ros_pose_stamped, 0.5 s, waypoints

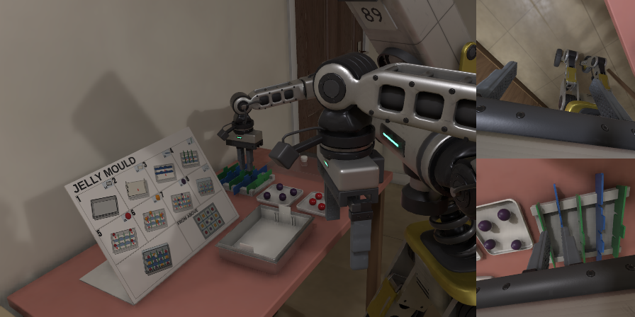R 372 -507 86, 0 0 -100, 79 -62 0, 18. L 289 281 316, 0 0 -100, 0 -100 0, 110. Base. Camera 441 780 647, -3 -92 -38, -99 7 -8
right_pose: {position: {x: 0.3715, y: -0.5073, z: 0.0863}, orientation: {x: -0.899, y: -0.438, z: -0.003, w: 0.001}}
right_gripper: {position: 0.0183}
left_pose: {position: {x: 0.2890, y: 0.2813, z: 0.3155}, orientation: {x: 1.000, y: 0.000, z: 0.000, w: 0.000}}
left_gripper: {position: 0.1100}
base: {forward: 0.0000, left: 0.0000, turn_left: 0.000}

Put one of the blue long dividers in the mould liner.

right_pose: {position: {x: 0.3758, y: -0.5150, z: 0.0757}, orientation: {x: -0.905, y: -0.426, z: 0.000, w: -0.002}}
left_pose: {position: {x: 0.2888, y: 0.2815, z: 0.3152}, orientation: {x: 1.000, y: 0.000, z: 0.000, w: 0.000}}
base: {forward: 0.0001, left: 0.0000, turn_left: 0.000}
